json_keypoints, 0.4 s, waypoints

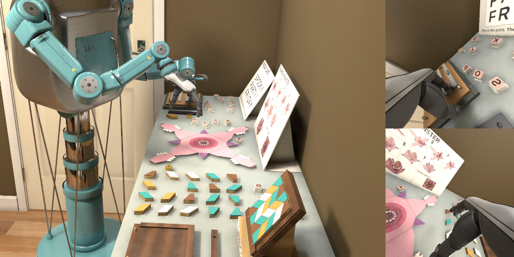R 478 51 197, 0 0 -100, 100 0 0, 96, tips 15 -12 123, 21 106 124, 4 106 125. L 222 535 44, 0 0 -100, 47 -88 0, 18, tips 15 -24 124, 15 -70 126, 7 -44 74. Base. Camera 1230 -1227 733, -45 81 -38, 87 50 3
{"right": {"points": [478.4, 51.1, 317.3, 420.3, 51.1, 197.3, 536.3, 51.1, 197.3], "thumb": [15.0, -12.0, 123.1], "index": [21.2, 105.6, 124.2], "middle": [4.0, 106.3, 125.3]}, "left": {"points": [222.3, 535.7, 164.4, 231.2, 518.7, 44.5, 213.5, 552.1, 44.4], "thumb": [14.7, -24.0, 124.3], "index": [15.1, -69.8, 125.7], "middle": [6.6, -43.7, 73.9]}, "base": [0.0, 0.0, 0.000]}

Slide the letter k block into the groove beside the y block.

{"right": {"points": [478.2, 51.2, 317.3, 420.1, 51.2, 197.4, 536.1, 51.2, 197.3]}, "left": {"points": [213.9, 549.9, 164.5, 222.8, 533.1, 44.6, 205.2, 566.4, 44.5], "thumb": [15.0, -24.7, 124.3], "index": [15.0, -69.5, 125.7], "middle": [6.5, -43.9, 74.0]}}
